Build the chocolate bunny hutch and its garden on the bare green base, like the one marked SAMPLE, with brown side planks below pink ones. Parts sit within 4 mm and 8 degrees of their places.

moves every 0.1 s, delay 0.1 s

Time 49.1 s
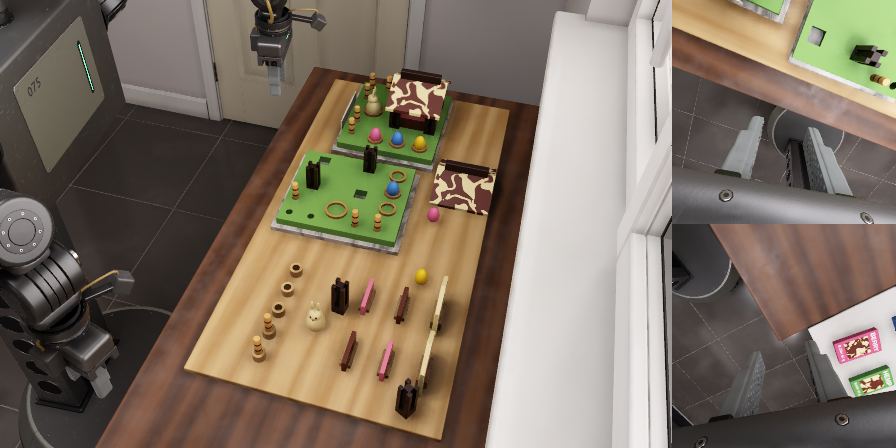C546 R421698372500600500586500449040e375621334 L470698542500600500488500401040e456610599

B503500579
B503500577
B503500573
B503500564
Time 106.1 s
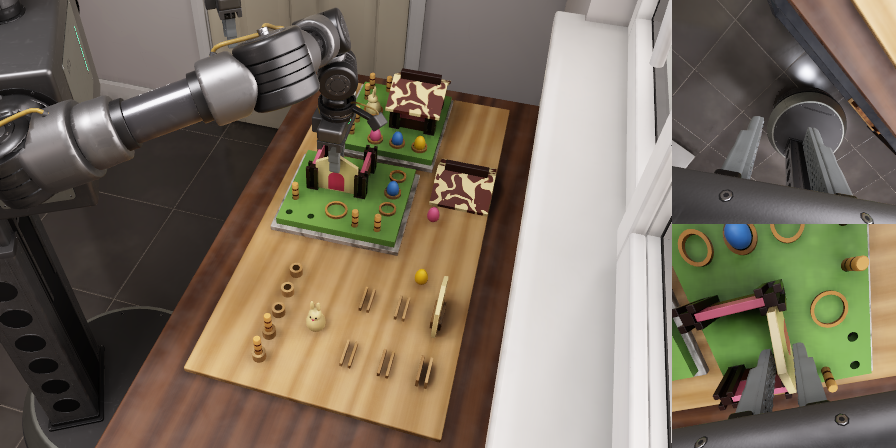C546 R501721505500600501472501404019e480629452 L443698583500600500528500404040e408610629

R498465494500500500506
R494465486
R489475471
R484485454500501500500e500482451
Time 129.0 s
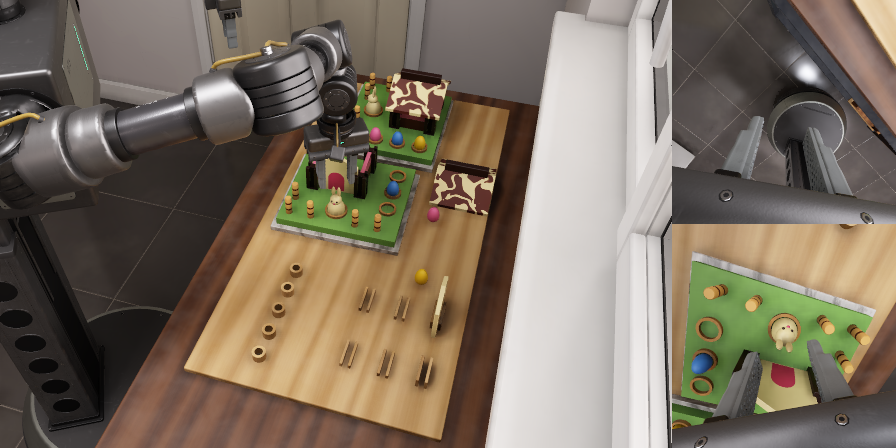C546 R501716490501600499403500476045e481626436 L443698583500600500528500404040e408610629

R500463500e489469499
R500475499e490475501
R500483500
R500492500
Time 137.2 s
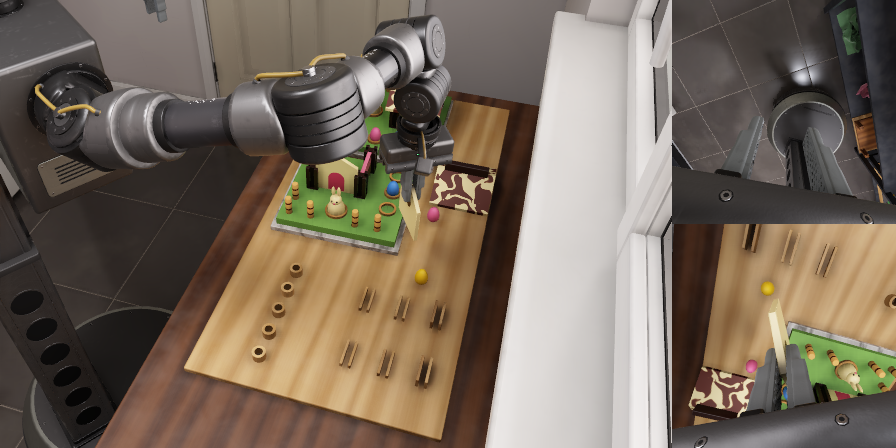C546 R531700465500600499404500472007e495619417 L398698609500600500564500424040e347610637

R475493561500470501500e505485544
R475495562500471501500e503485548
R475497562500471500500e502488550
R474500562501471500500e500491551
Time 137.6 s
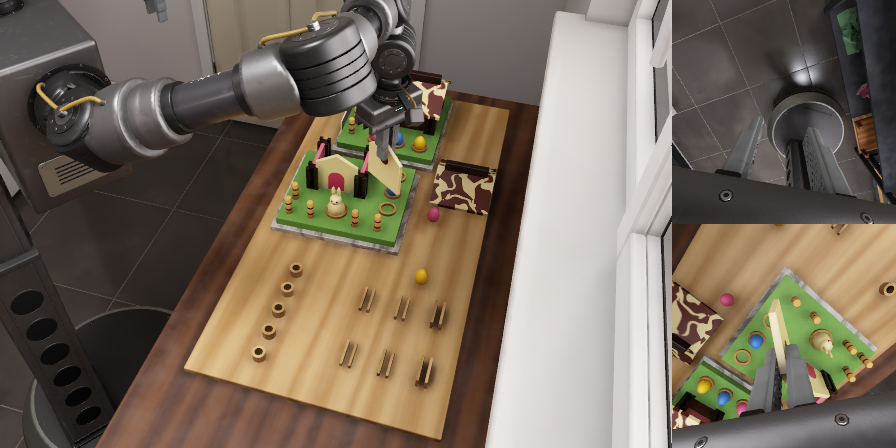C546 R522697488500600499423499437007e497614434 L398698609500600500564500423040e347610637

R474504562501470500500
R475508560501471501500
R479514553500474500500
R483518543500479500500
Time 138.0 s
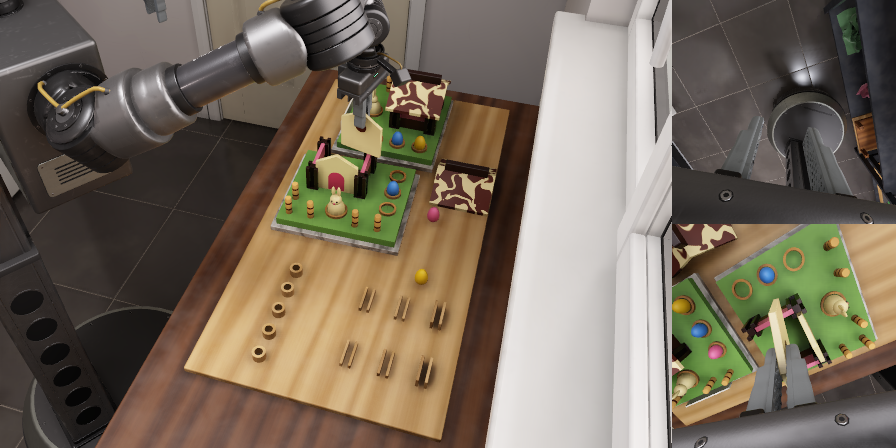C546 R512698512500600500453500412007e497611455 L398698609500600500564500423040e347610637

R489519527501487500500
R494515513501494500500
R498509503501498500500
hold
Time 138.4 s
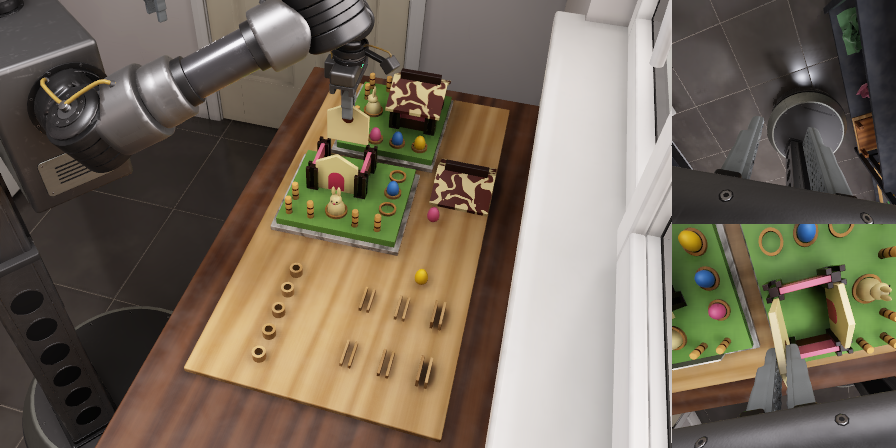C546 R507705525500600499472499404007e497615467 L398698609500600500564500423040e347610637

hold
hold
R500504500
R501508499
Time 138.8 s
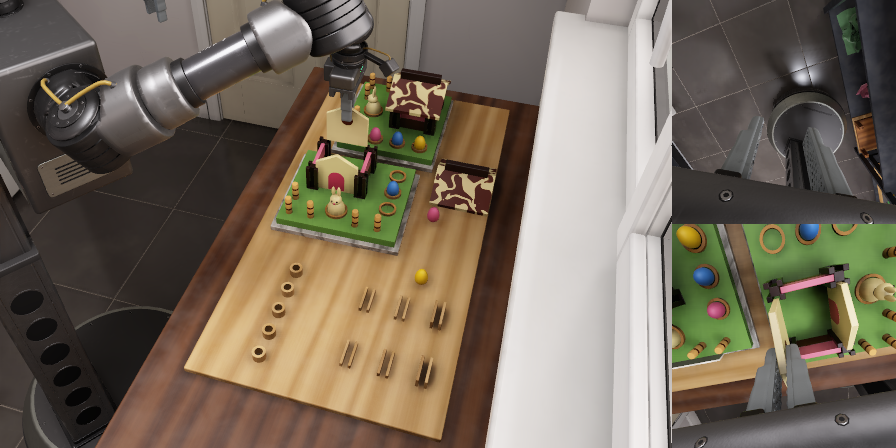C546 R507706525500600500473500404007e497616467 L398698609500600500564500423040e347610637

R501513499
R501516499
R500525500
R499532500
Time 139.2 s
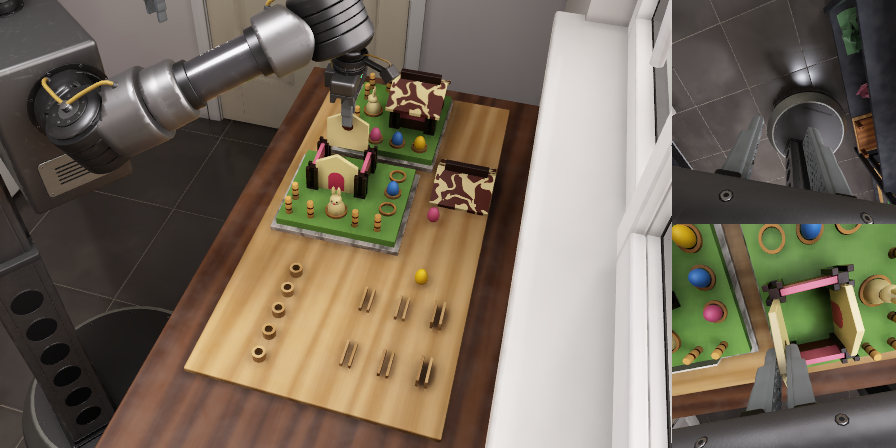C546 R507710525500600500473500404007e498618468 L398698609500600500564500423040e347610637

R499529500
R500520500
R500509500
hold
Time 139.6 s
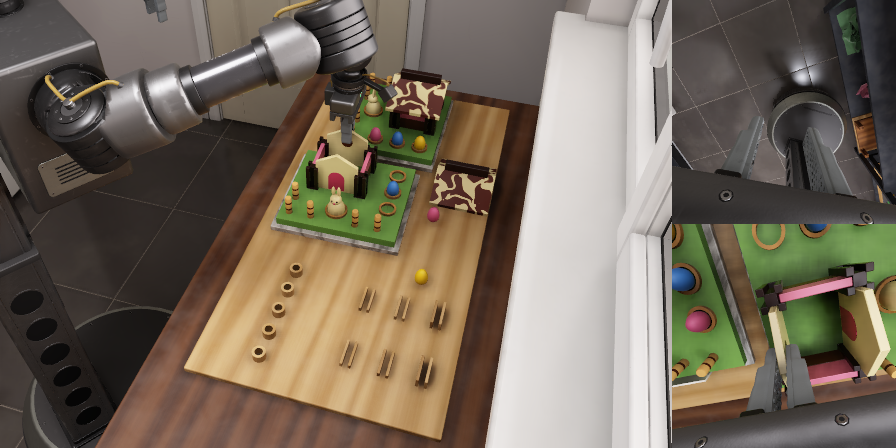C546 R507721525500600500473500404007e500625469 L398698609500600500564500423040e347610637

hold
hold
hold
R500501500500500500511
hold
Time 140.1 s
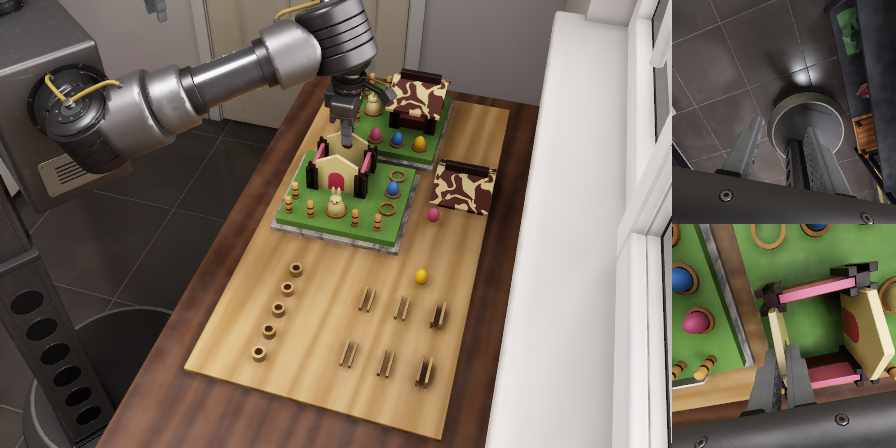C546 R507721525500600500473500404007e500626469 L398698609500600500564500423040e347610637

hold
hold
hold
hold
R500490500
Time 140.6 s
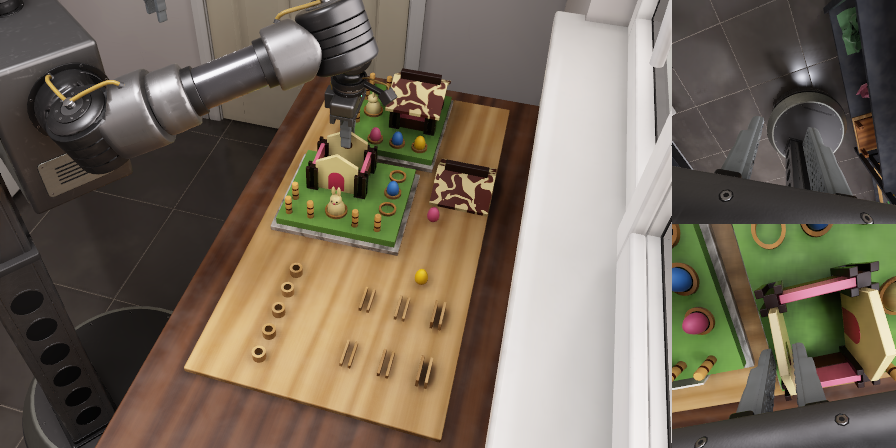C546 R507722525500600500473500404018e500626469 L398698609500600500564500423040e347610637

R500475500
R503464498500500500520
R509466493
R520477484
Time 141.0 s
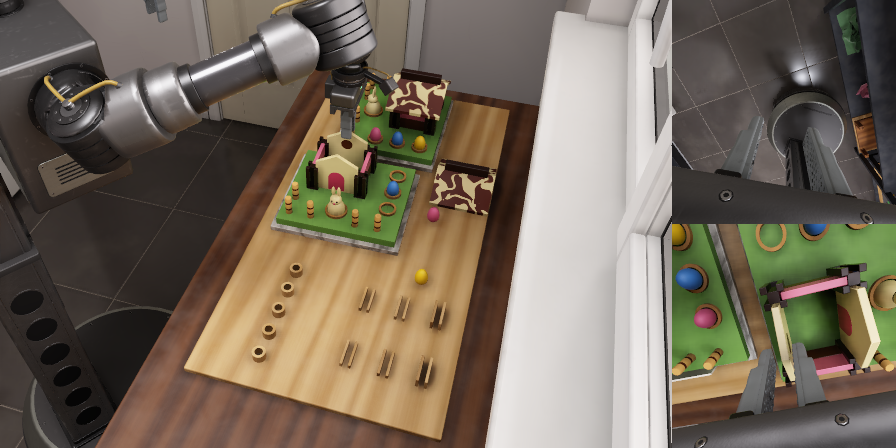C546 R507714525500600500473500404018e499621468 L398698609500600500564500423040e347610637

R532492474500501500500
R542505466e505503477
R547515463e506509479
R547521464500501500500e508518481
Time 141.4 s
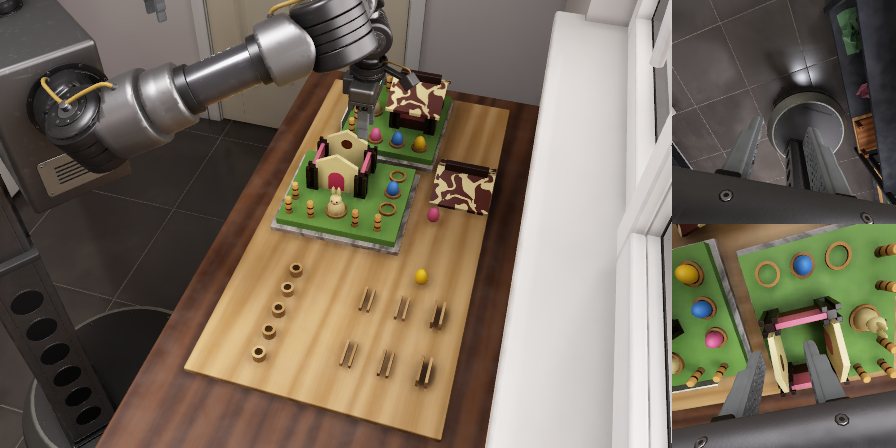C546 R518709516500600500472500404038e500619460 L398698609500600500564500424040e347610637

R546526464e510526483
R544529465e510530486
R543531466e509532490
R539533469
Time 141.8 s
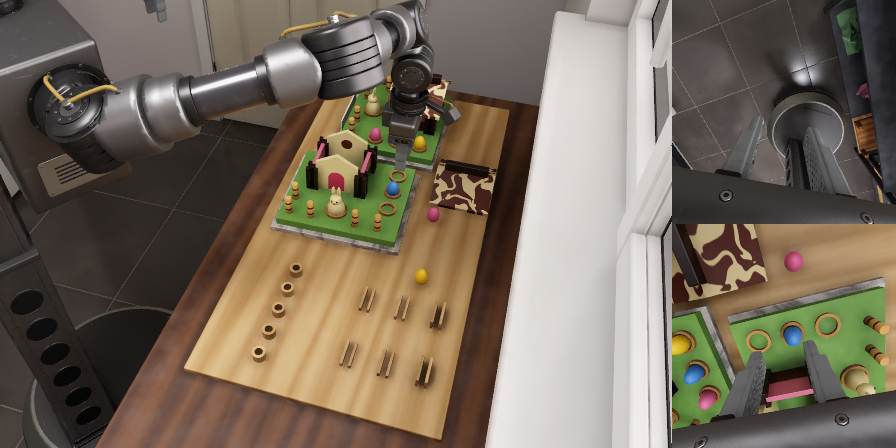C546 R536718502499600500471500404038e503628454 L398698609500600500564500423040e347610637

R532531474500501499500
R522526482e504525501
R513519490
R506512496
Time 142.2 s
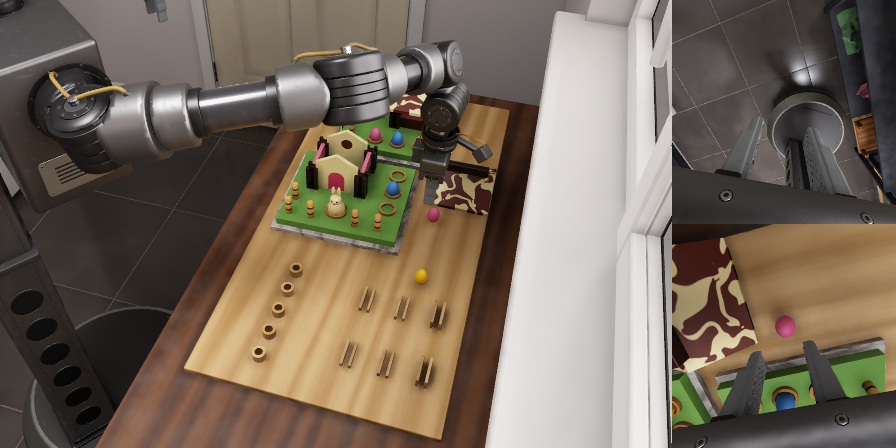C546 R548730492499600500470500405038e506639453 L398698609500600500564500423040e347610637

R502505499
hold
hold
hold
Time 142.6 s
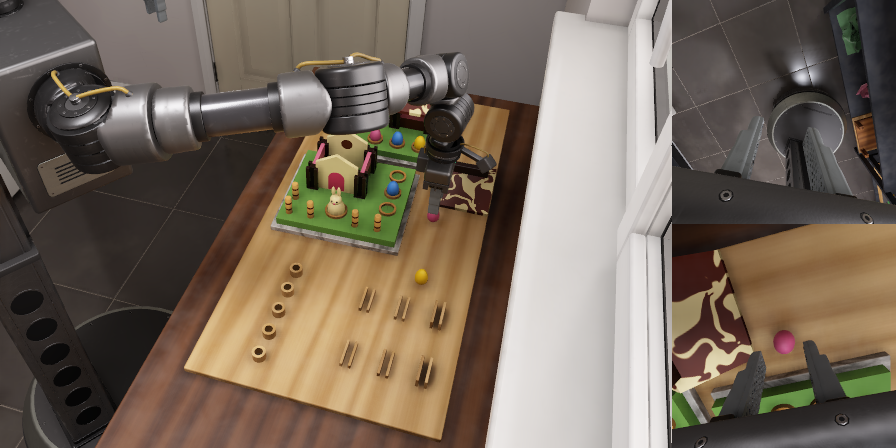C546 R550733491500600500470500405038e506642453 L398698609500600500564500423040e347610637

hold
R500504500
R500510500
R499518500
R499521500
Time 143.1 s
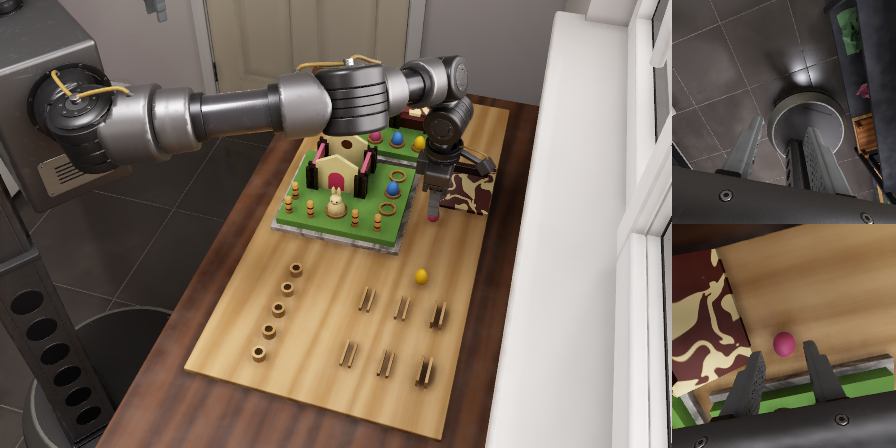C546 R550736491500600500470500405038e506643453 L398698609500600500564500423040e347610637

R499519499
R500513500
hold
R500502500
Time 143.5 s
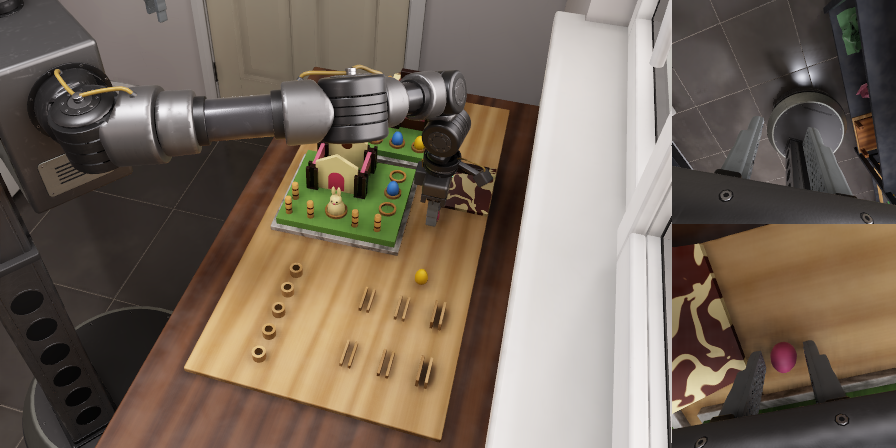C546 R550742491500600500470500405038e506647454 L398698609500600500564500423040e347610637

hold
R500500500500500500485
R500500500
hold
hold
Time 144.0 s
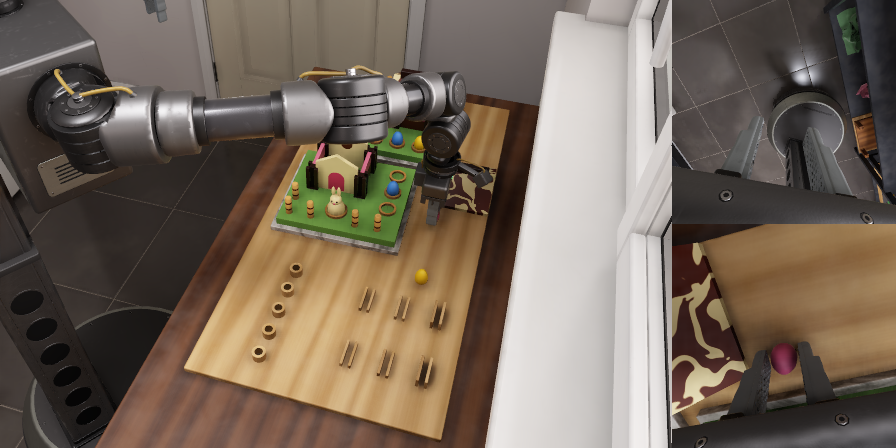C546 R550743491500600500470500405024e506648454 L398698609500600500564500423040e347610637

R500496500500500500497
R500491500
R498482500500500500496
R493473499500500500509
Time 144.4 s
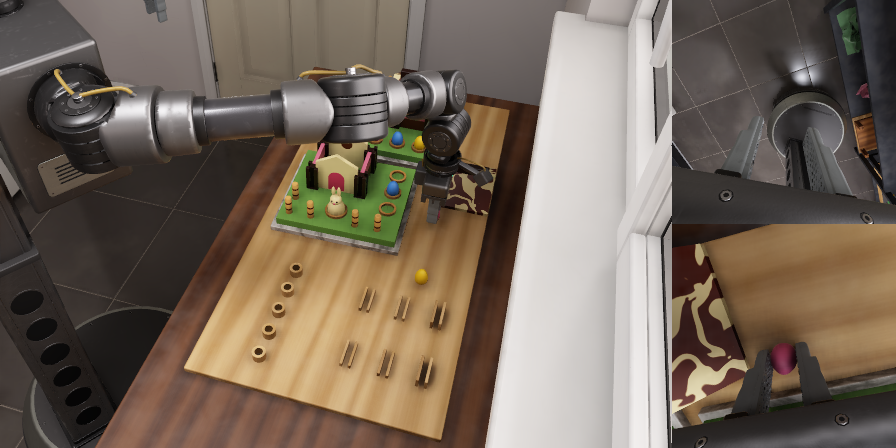C546 R550741491500600500470500405024e506647454 L398698609500600500564500423040e347610637

R480469499
R462471499500499500500
R451481499
R450494499500498501500
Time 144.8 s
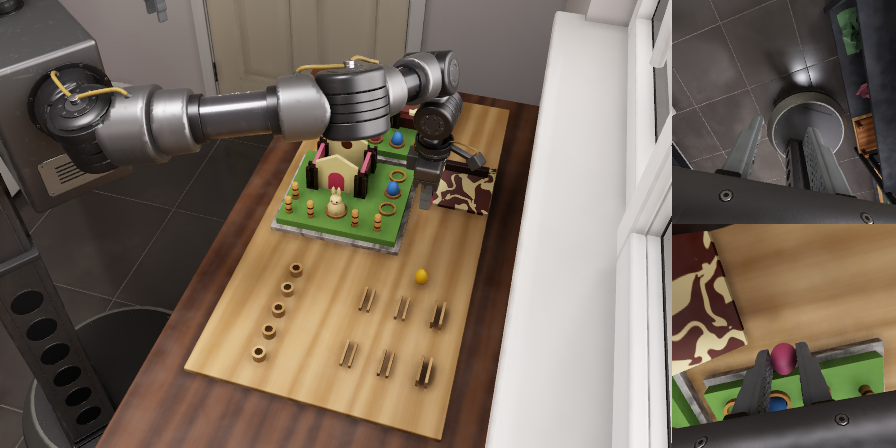C546 R543731491501600500470500404024e506639446 L398698609500600500564500423040e347610637

R460505500
R475512500
R488512501
hold
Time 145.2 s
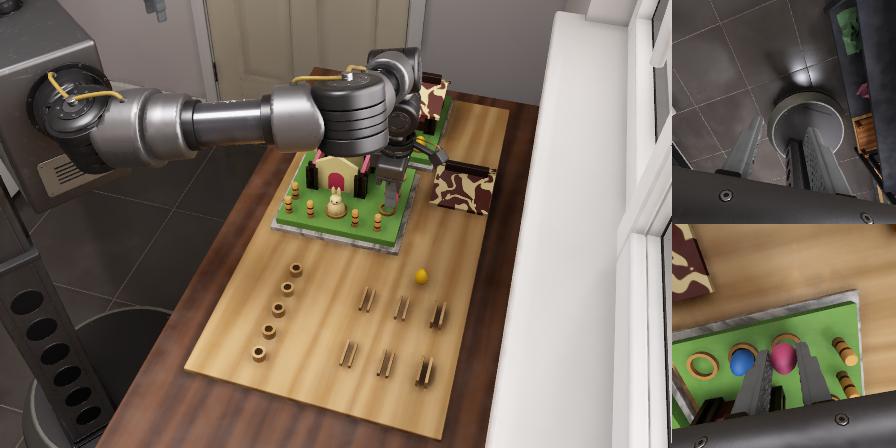C546 R527731490500600500472500404024e505639439 L398698609500600500564500423040e347610637

hold
hold
R499503500
R499507500
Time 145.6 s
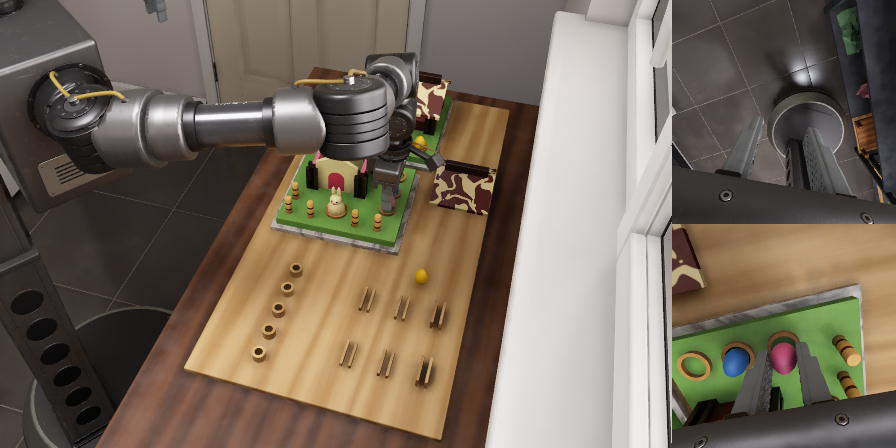C546 R526732490500600500472500404024e505640438 L398698609500600500564500423040e347610637

R500509500
R500508499
R500505500
hold
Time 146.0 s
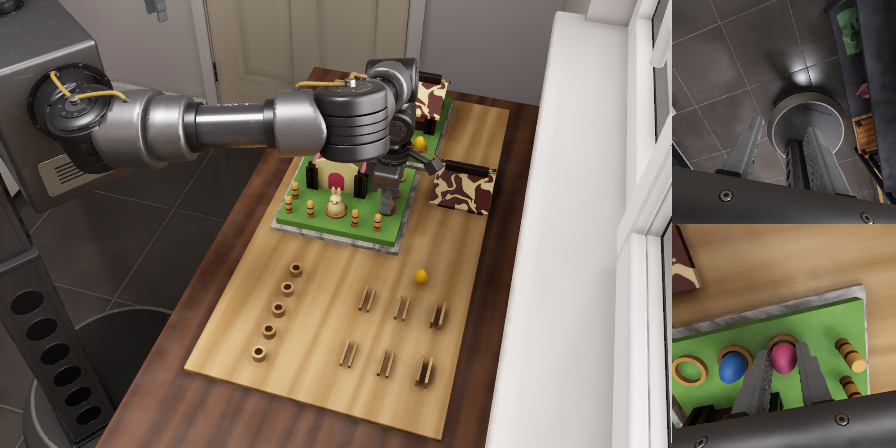C546 R526735491500600500472500404024e506641439 L398698609500600500564500423040e347610637

hold
R500500500500499500512
hold
hold
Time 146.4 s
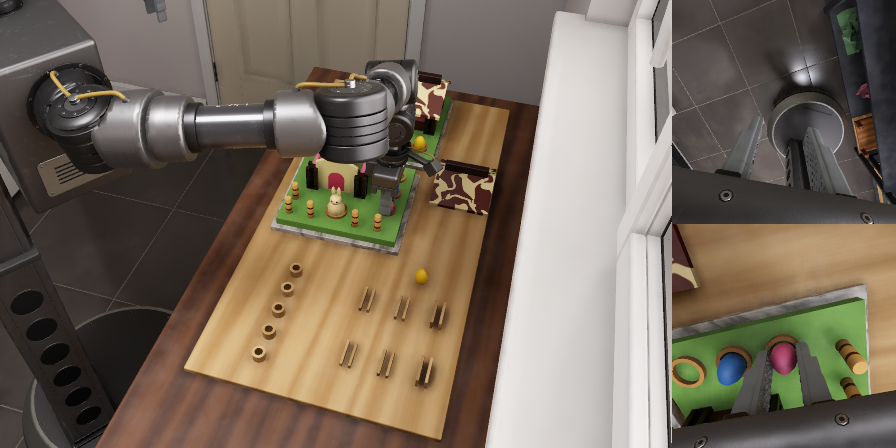C546 R526736491500600500472500404024e506642439 L398698609500600500564500423040e347610637

hold
hold
hold
R500493500
R500479500
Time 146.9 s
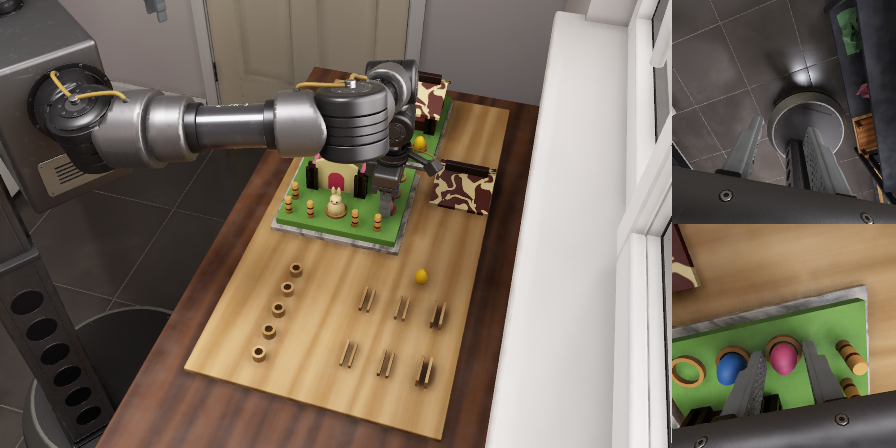C546 R526736490500600500473500404036e506642439 L398698609500600500564500423040e347610637

R502469495500501500503e496479491
R505468485
R510477468
R516488451
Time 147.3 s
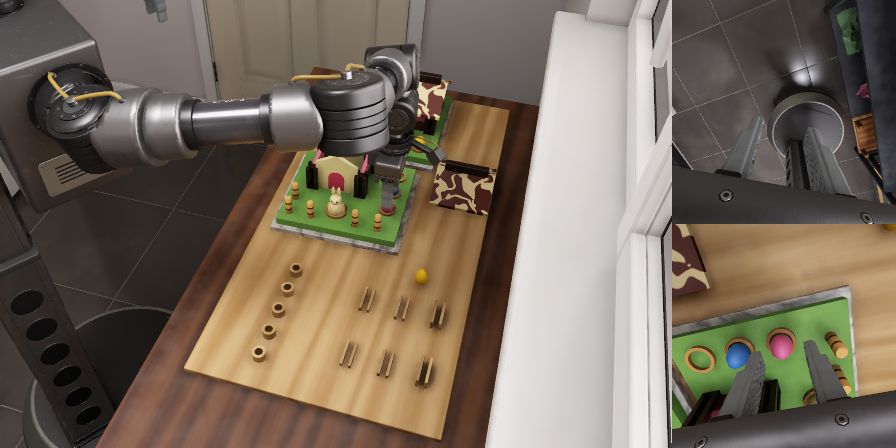C546 R527726488500600500472500404039e504636436 L398698609500600500564500423040e347610637

R521500439500501500500
R523508435
R521514440500501500500
R518519447499501500500e492509473
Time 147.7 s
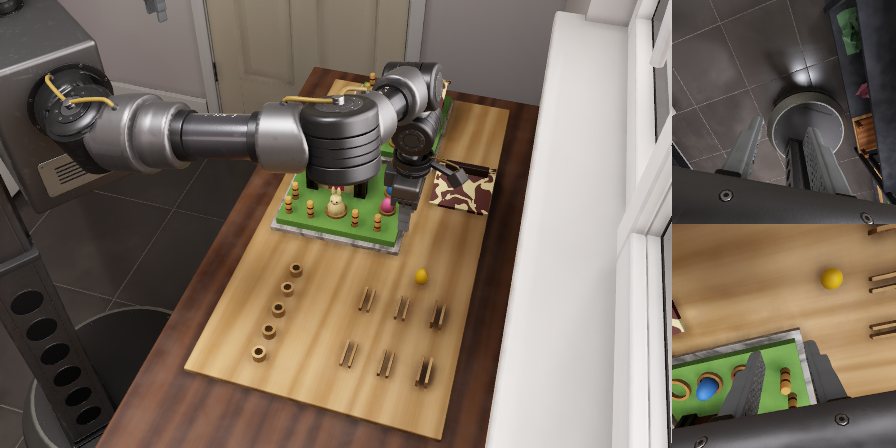C546 R534724468500600500471500404039e501636420 L398698609500600500564500423040e347610637

R513520462
R508518477
R504512490
R501506497
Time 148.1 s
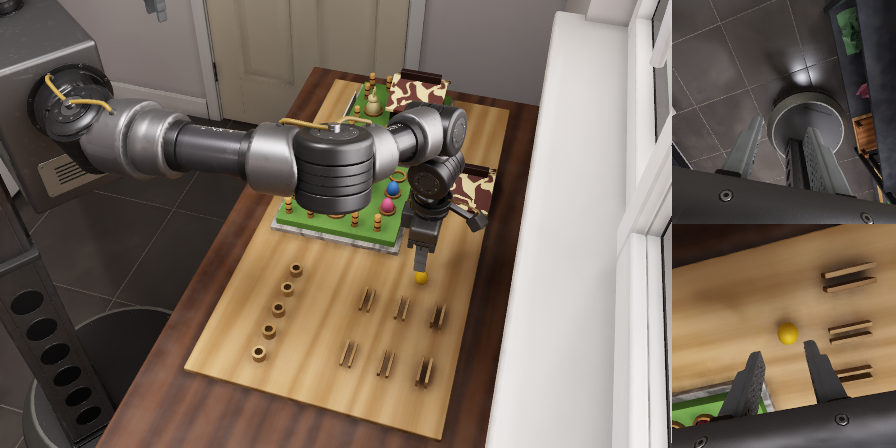C546 R540732451499600500471500404039e499640413 L398698609500600500564500424040e347610637

hold
R500500500
hold
hold
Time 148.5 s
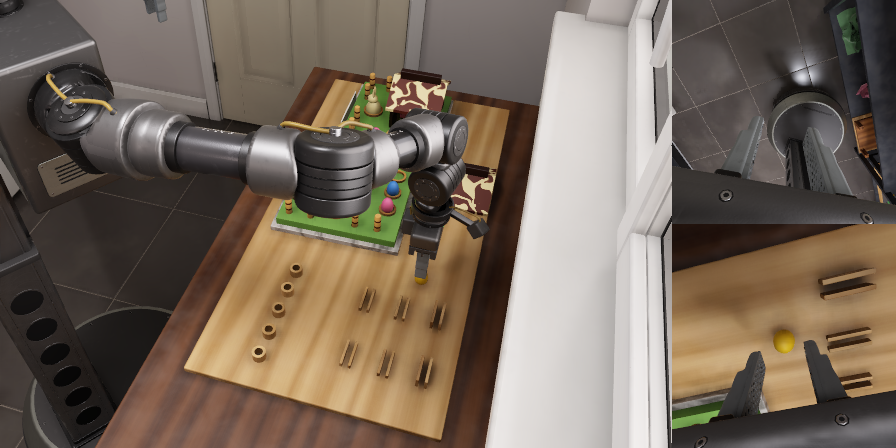C546 R540733451500600500471500404039e499641413 L398698609500600500564500424040e347610637

R500505500
R500510500
R499517499
R500520500
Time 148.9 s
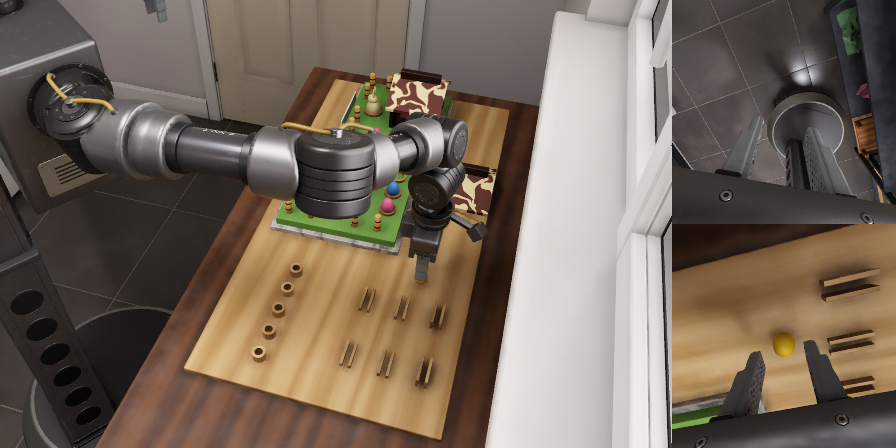C546 R540736450500600500471499404039e499642413 L398698609500600500564500423040e347610637

R500519500e501513499
R500513500500501499484e500511498
R500506500e500507498
R499502500500500500500
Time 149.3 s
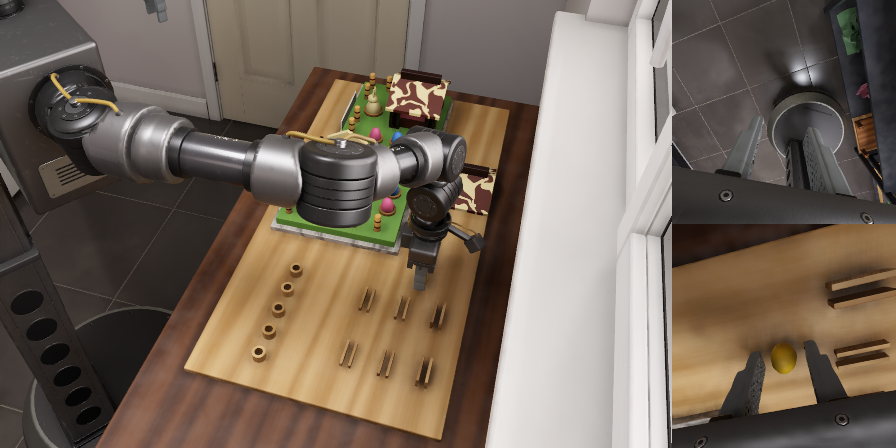C546 R540742450500600499470500405039e500646413 L398698609500600500564500423040e347610637

R500500500
R500500500
R500495500
R500488501
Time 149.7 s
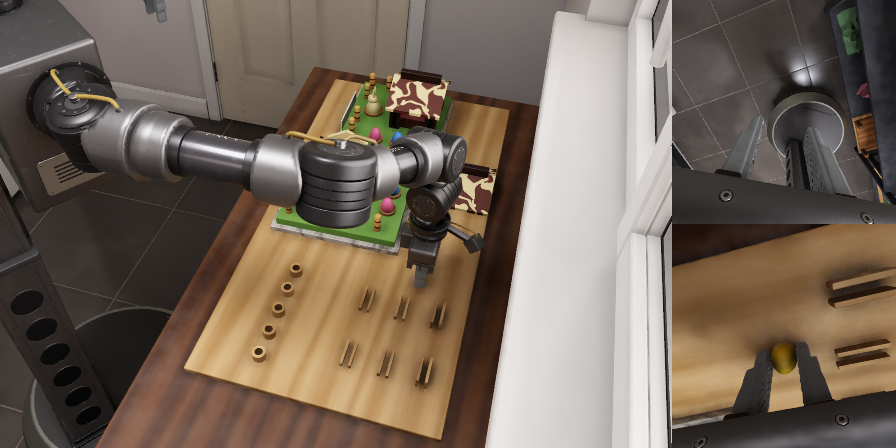C546 R540742451500600499470499405024e500647413 L398698609500600500564500423040e347610637

R499477508
R497469519
R496465537
R494466552500499500500
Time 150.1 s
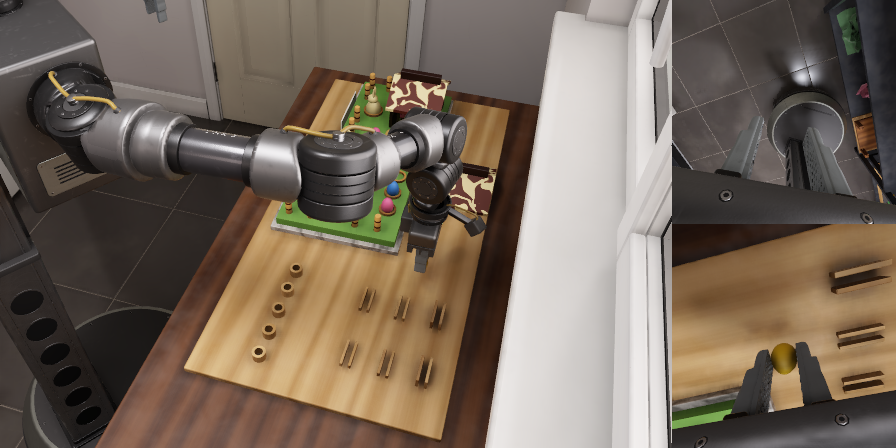C546 R540733455500600500470500405024e500643414 L398698609500600500564500423040e347610637

R493471563
R493476567e509478552
R493483569e507479558
R492487570500499500500e505485562
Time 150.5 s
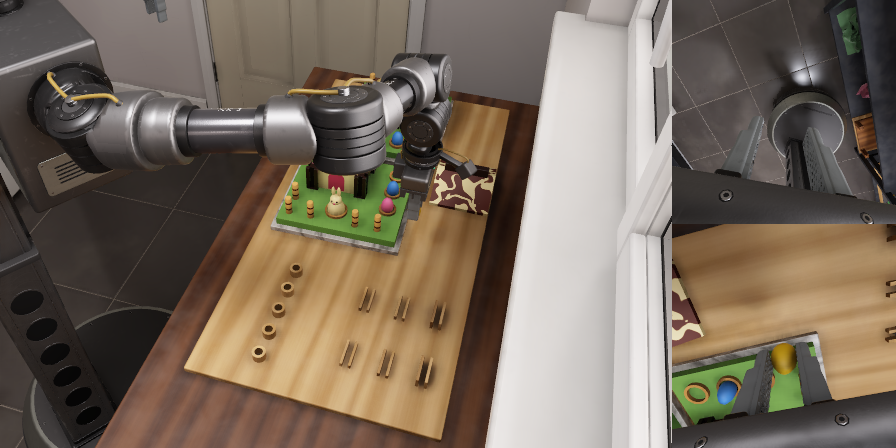C546 R537723479500600500471500404024e503637429 L398698609500600500564500424040e347610637

R492496570e503495562
R492506569
R494520557
R495529543501499500500
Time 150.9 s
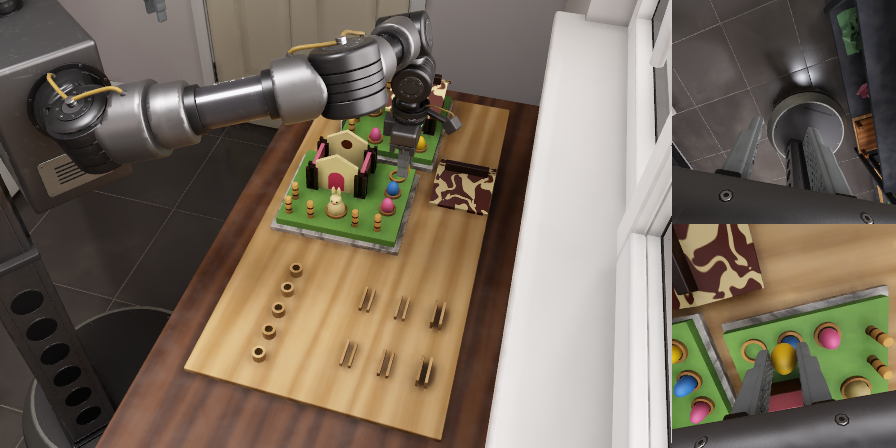C546 R534722505500600499472499404024e505633453 L398698609500600500564500423040e347610637

R498529525
R499522511
R500512502
hold
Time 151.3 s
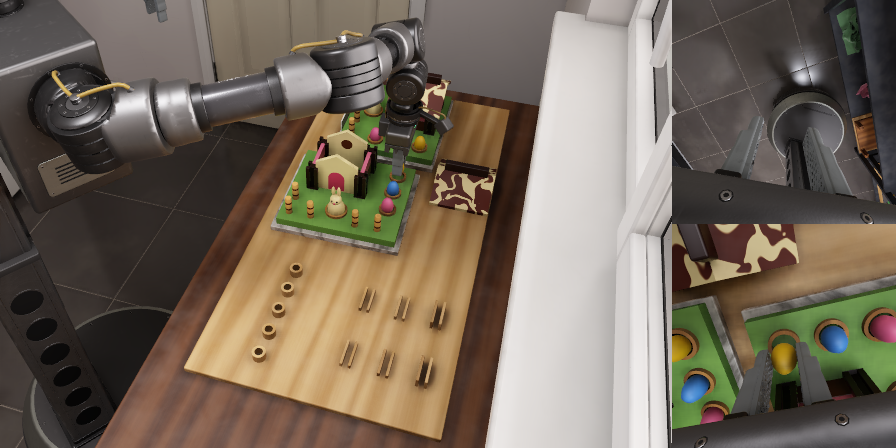C546 R533732515500600500473500404024e504640465 L398698609500600500564500423040e347610637

hold
hold
R500503500
R500506500
R500508500
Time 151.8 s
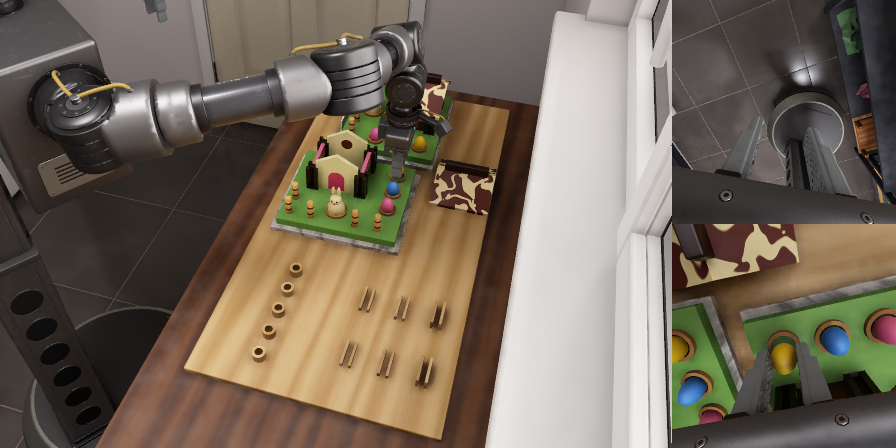C546 R533733515500600500473500404024e504641465 L398698609500600500564500423040e347610637

R500507500
R500505500
hold
hold
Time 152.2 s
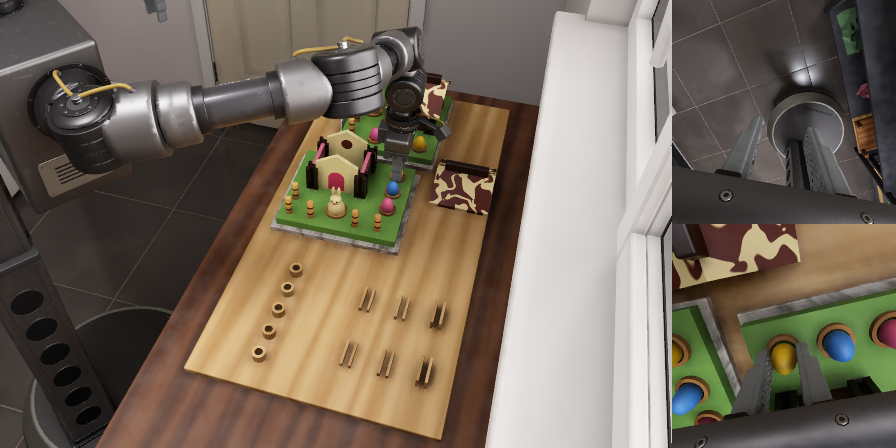C546 R533735515500600500473500404024e505643465 L398698609500600500564500424040e347610637

hold
R500501500500500500512
hold
hold
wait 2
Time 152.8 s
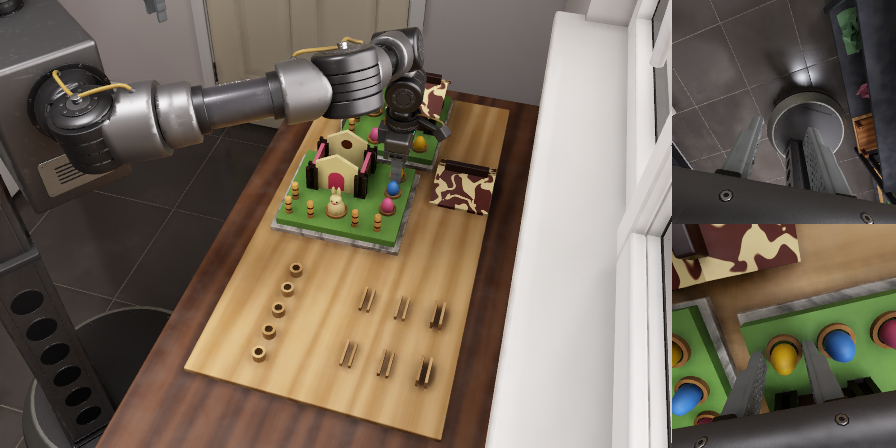C546 R533736515500600500473500404036e505643465 L398698609500600500564500423040e347610637

hold
R500492499
R500479499
R505469500499500499493
R512467500499500498500
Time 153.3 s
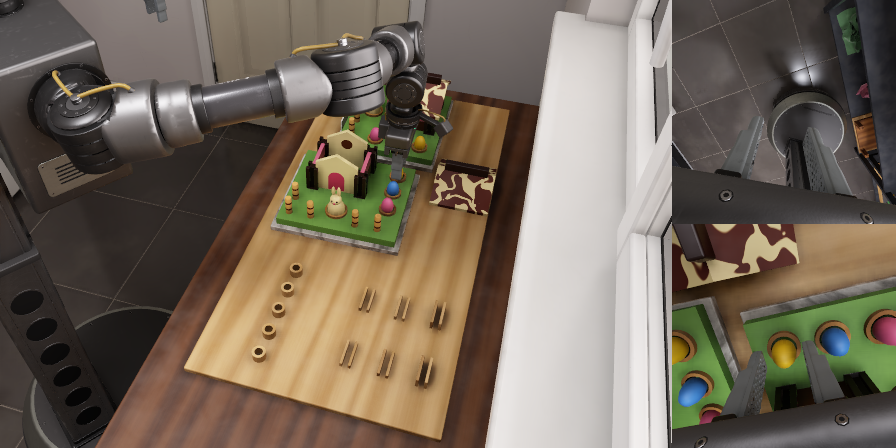C546 R533731514500600500473501404036e505641464 L398698609500600500564500423040e347610637

R526471500498501495500
R543478499497501491500
R555488500496501489500
R560497500496501488500
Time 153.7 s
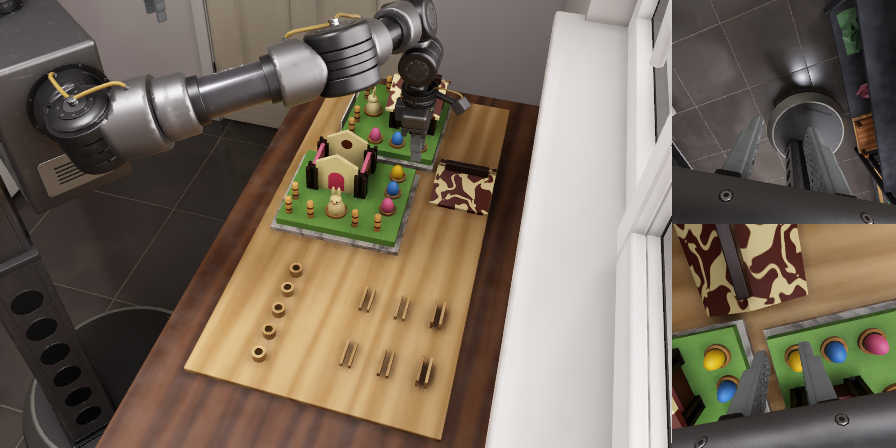C546 R545721514508600497472500404029e503635469 L398698609500600500564500424040e347610637

R558504500497501488500
R549510499497501490500
R536511499498501492500e488530535
R521511500498500495500
